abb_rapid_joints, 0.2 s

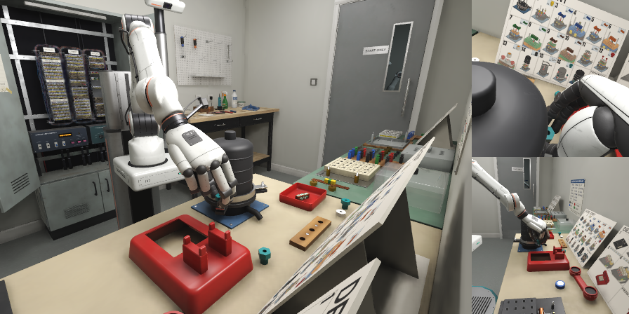R joints 14 13 112 37 33 -52, 657 -33 91, 0 27 -96, 100 -3 -1, 25, tips 21 45 176, 34 91 178, 9 91 178, -14 58 82, -31 59 74. Torso joints 465. Base. Camera 1123 -361 361, -74 61 -29, 63 77 1
MoveAbsJ [14.3,12.9,111.9,37.4,32.5,-51.6], vmax, fine, tool0;
g_MoveTo 24.5;
Set_thumb [20.6,45.0,175.8];
Set_index [34.1,90.8,178.0];
Set_middle [8.6,90.9,178.0];
Set_ring [-14.1,58.0,82.2];
Set_little [-31.1,58.6,74.3];
Set_torso [464.7];
Set_base [0.0,0.0,0.0];

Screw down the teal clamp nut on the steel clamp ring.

g_MoveTo 27.4;
Set_thumb [21.1,42.5,176.3];
Set_index [34.1,90.9,178.0];
Set_middle [8.6,91.1,178.0];
Set_ring [-14.1,57.5,86.2];
Set_little [-30.2,57.1,77.8];
